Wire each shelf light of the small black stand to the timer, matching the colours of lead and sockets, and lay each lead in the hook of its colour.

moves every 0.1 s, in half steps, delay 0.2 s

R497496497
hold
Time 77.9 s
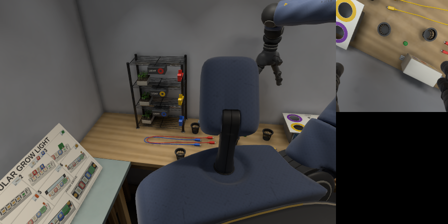C534 R611633498501600500402500478152t500408677i515590678m485590678e659525398

hold
R500498497
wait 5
Rt500501500i500499500m500499500
R497494497t500509500i500491500m500491500
R497492497t500512500i500488500m500488500
R498492496t500511499i500489499m500489499
Rt500508499i500490499m500490499
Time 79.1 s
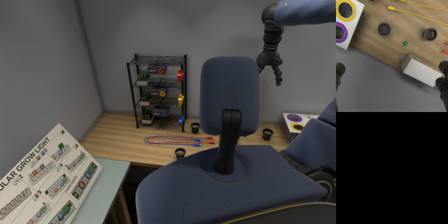C534 R611633498501600500402500478143t500416677i515582679m485582679e659525398

Rt500507500i500489500m500489500
Rt500506500i500488500m500488500
Rt500506500i500488500m500488500
Rt500507500i500488500m500488500
R497494497t500508500i500488500m500488500
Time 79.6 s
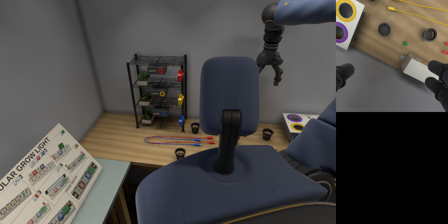C534 R611633498500600500402500478114t500428677i515565678m485565678e659525398

R496494496t500508500i500488500m500488500
Rt500509500i500488499m500488499
R497496494t500509500i500495500m500495500
Rt500510500i500495499m500495499
Rt500510500i500496498m500496498
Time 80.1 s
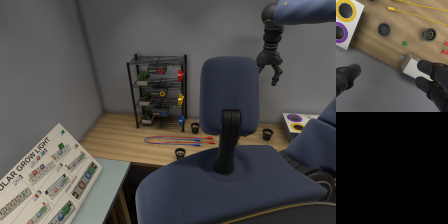C534 R611632498501600500402500478087t500439677i515549678m485549678e659525398

Rt500510499
Rt500502500i500497499m500497499
Rt500510499i500491498m500491498 B500499500
R497496497t500503499i500501500m500501500 B499498501
R497496497t500511498i500495499m500495499 B498497502
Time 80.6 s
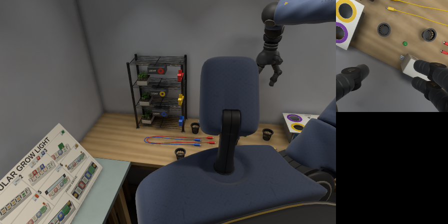C534 R611632497501600500402500478071t500451676i515544676m485544676e659525398

R494498497500502500500t500499498i500505500m500505500 B497496503
B497495503
R493496496 B496494503
R491496498 B496493504
R491496498500502500500 B495491505
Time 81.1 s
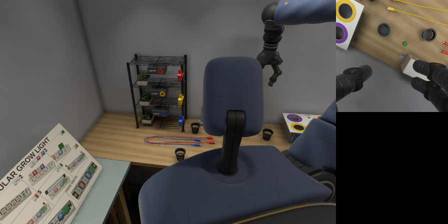C534 R611632497501600499402500478066t500455674i515543675m485543675e660525399

R491498498 B495491505
R491496498500504500500 B494490506
R490496496 B494489506
R487496496501502499500 B493488507
R490498496500502500500 B493488507
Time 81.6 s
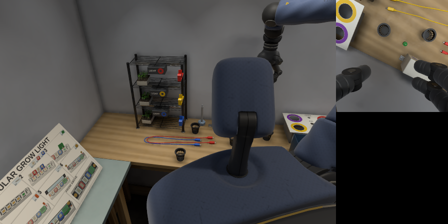C534 R611632497501600499402500479067t500454674i515544675m485544675e663525400

R489496498500504500500 B492487507
R489496498 B492486508
R488496495501504501500 B492486508
R487498496 B492485508
R487498496500504500500 B491485509
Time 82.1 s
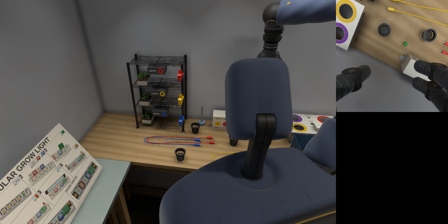C534 R611632497501600500402501478067t500454674i515544675m485544675e667524402

R486496498 B491485509
R486496498500504500500 B491485508
R487496496 B491485508
R490498496500504500500 B491485509
R487496496500504500500 B492484509
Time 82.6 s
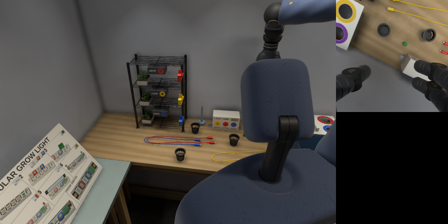C534 R611632497501600500402500479067t500454674i515544675m485544675e672524405

R486496498500504500500 B492484509
R487498499 B492485509
R487498496500504500500 B491486508
R486496495 B491486508
R488496495 B492487508
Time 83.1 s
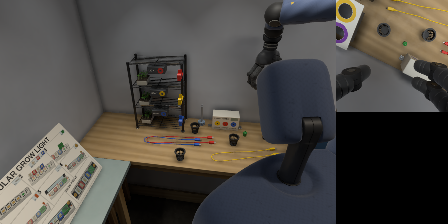C534 R611632497501600499402500478067t500454674i515544675m485544675e676524409

R490496496500502500500 B493487508
R490498499500504500500 B493488507
R490498499 B493488506
R490496496500502500500 B494489506
R491496495501502501500 B494490506
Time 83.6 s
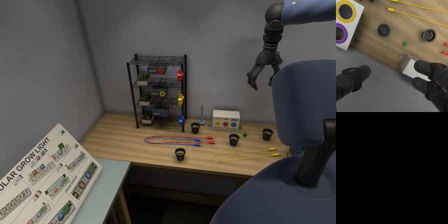C534 R611632497501600499402501478068t500454674i515544675m485544675e681524412

R491498498501504501500 B495491505
R493498496 B495492505
R493496496 B496493504
R493496496 B496494503
R494496497 B497495503
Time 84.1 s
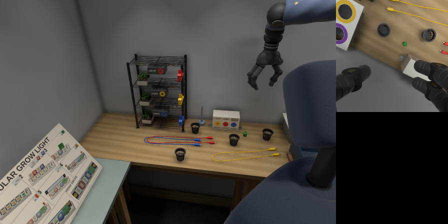C534 R611632497500600500402500479068t500454674i515544675m485544675e683524413

R497496497500502500500 B498496503
R497496497 B498497502
hold
hold
hold
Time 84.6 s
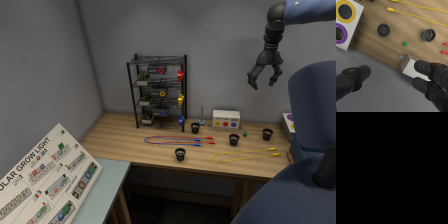C534 R611632497500600500402500479068t500454674i515544675m485544675e685524414

R497498497
hold
hold
hold
R474534478500470500500e515534533
R449572464500440500500e515548555
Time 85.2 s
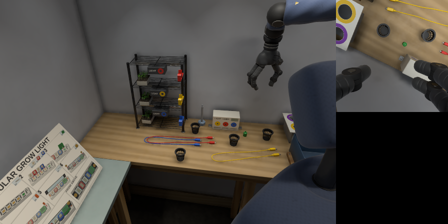C534 R611632497500600500402500479068t500454674i515544675m485544675e685524414

R436594457500426500500e511562567
R436588457501426501500e498548558
R437588453501426501500e497552560
R437586453501426501500e490550564
R437588456500428503500e477544560
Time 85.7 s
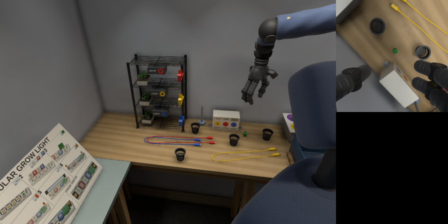C534 R599649489501600500423500437068t500454674i515544675m485544675e686533426

R437590456500430503500e462528552
R437590456499436501500e453524551
R440588456499444501500
R455588466500460503500
R471582479501476501500
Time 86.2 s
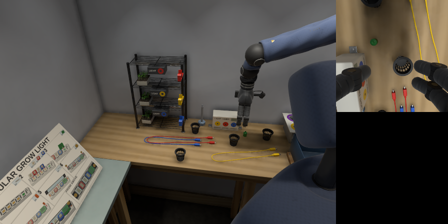C534 R583673478501600500476500403068t500454674i515544675m485544675e676541440

R488550489501490501500
R495518493500496503500
R500496497
hold
hold
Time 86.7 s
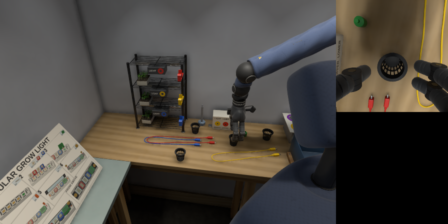C534 R576690474500600500497500400068t500454674i515544675m485544675e667545449

hold
R499498499
R499498499
R499498499
hold
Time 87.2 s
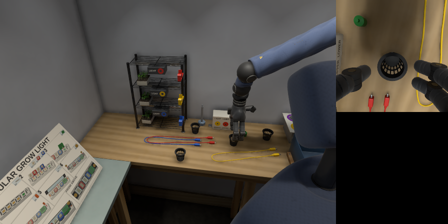C534 R576690474499600500497500400068t500454674i515544675m485544675e667546449

hold
R498514496501500499500e509532519
R500530494e513554533
R503538497e508550532
R501536499e500534524
R500534497e494526519
R498532496e495524517
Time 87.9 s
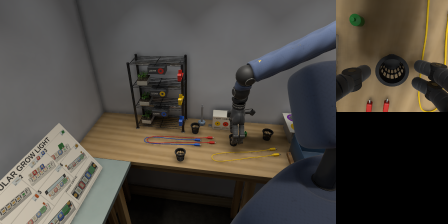C534 R576695474500600500497500400068t500454674i515544675m485544675e669553453

R499518499e498518511
R499506499
hold
hold
hold
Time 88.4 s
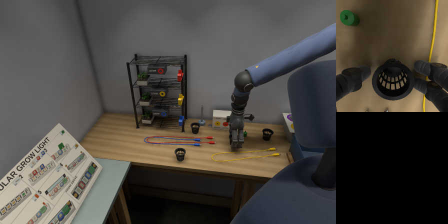C534 R576702474500600500497500400068t500454674i515544675m485544675e667557457

hold
Rt500504493i500495493m500495493
hold
Rt500504492i500495492m500495492
Rt500503494i500496492m500496492
Ri500496492m500496492
Rt500502498i500496495m500496495
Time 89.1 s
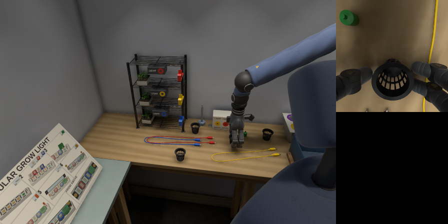C534 R576702474500600500497500400058t500459667i515539668m485539668e667557457

Rt500502497i500495497m500495497
Rt500503495i500495499m500495499
Rt500503497i500495500m500495500
Rt500504498i500495500m500495500
Rt500504500i500495500m500495500
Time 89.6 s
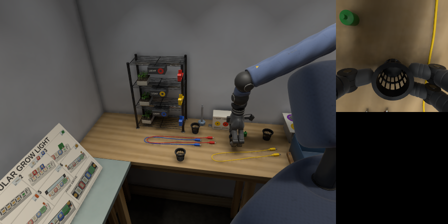C534 R576702474500600500497500400045t500464659i515531660m485531660e667557457

Ri500495500m500495500
Ri500499500m500495500
Rt500502500m500500499
Rt500504499i500498499m500499499
Rt500506498i500497499m500498499
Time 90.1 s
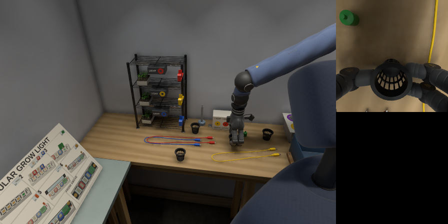C534 R576702474500600500497500400037t500466659i515527660m485525660e667557457

R505494494t500504498m500498499
R517488491t500505499i500496499m500496499
R532484486
R542490484
R539500484
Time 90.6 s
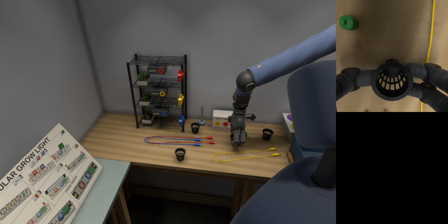C534 R579701473500600500497500400035t500469658i515527660m485526660e669556455

R526510489
R512510492i500495498
hold
Rt500505498
R500498497m500496499
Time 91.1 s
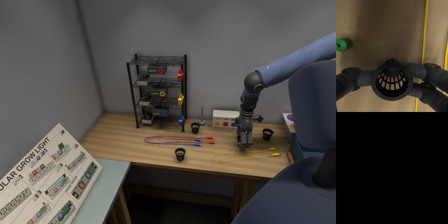C534 R586702470500600500497500400035t500469659i515526660m485526660e677558453

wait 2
Rt500504499i500496499m500497499
Rt500501500i500499500m500499500
Rt500499500i500501500m500501500
Rt500498500i500502500m500502500
Rt500497500i500503500m500504500
Rt500496500i500504500m500505500
Rt500493506i500513510m500513510
Rt500490512i500510511m500510511
